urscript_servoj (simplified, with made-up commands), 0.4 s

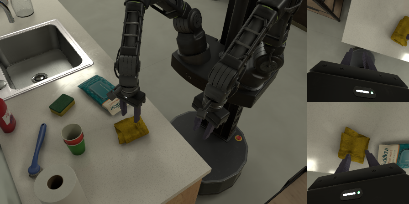R joints 0 38 20 90 -37 65 29, 555 -105 70, 3 -3 -100, 12 -99 3, 51. L joints -60 23 -62 105 6 60 -13, 488 177 147, 5 -9 -99, -17 -98 8, 36. Torso joints 595. Camera 1019 411 917, -51 -43 -74, -65 76 0
right: servoj([0.0004, 0.6566, 0.3544, 1.5716, -0.6524, 1.1301, 0.5117])
right: rq_move(136)
left: servoj([-1.0441, 0.4086, -1.0874, 1.8374, 0.1131, 1.0535, -0.2313])
left: rq_move(173)
set_torso([0.595])

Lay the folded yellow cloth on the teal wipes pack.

right: servoj([0.0364, 0.6511, 0.4297, 1.6305, -0.7244, 1.1189, 0.2885])
left: servoj([-1.0434, 0.4092, -1.0869, 1.8385, 0.1136, 1.0517, -0.2318])
